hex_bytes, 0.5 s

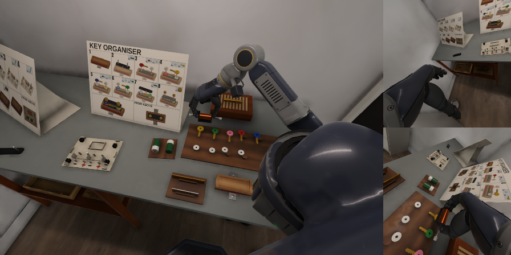R 53 447 445, 6 100 -2, -98 6 16, 44, tips 15 20 124, 24 79 125, 6 79 125, -10 42 56, -22 42 51. L -505 242 -29, 0 100 0, 56 0 -83, 96, tips 15 12 123, 21 -106 124, 4 -106 125, -13 -107 122, -28 -104 102. Base. Head -34 50. Camera 566, 0 76 65, 100 0 0

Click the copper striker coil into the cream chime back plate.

9F6DDD7A97F77ED7D9B238008008008008008008008008008008008008008008007FB7FF802800800800000800800800800800800800800800800800800800800800800800800800800
